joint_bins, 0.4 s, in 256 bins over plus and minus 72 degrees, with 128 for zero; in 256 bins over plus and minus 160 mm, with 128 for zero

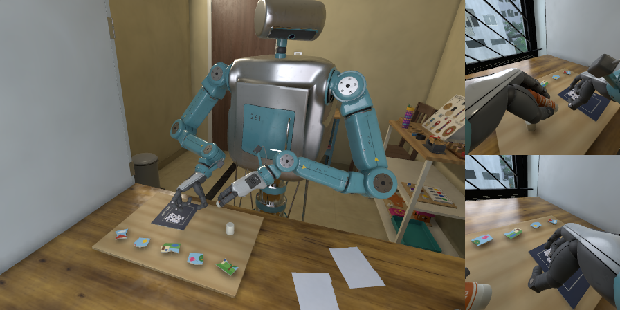R joints 24 36 -65 120 -18 -78 124, 429 -119 805, 39 42 -82, 76 -65 2, 28, tips 16 17 107, 16 77 108, 6 44 74. L joints 21 31 -57 127 2 -55 81, 380 -13 870, 5 -64 -77, -99 5 -11, 16, tips 15 -30 124, 23 -61 125, 6 -61 125. Torso joints 309. Base. Camera 925 339 1299, -79 -48 -39, -53 85 3

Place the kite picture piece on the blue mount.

158 122 119 110 168 145 80 73 128 128 128 128 128 128 128 128 128 106 132 142 140 113 126 151 2 128 128 128 128 128 128 128 129 128 128 128 128 128
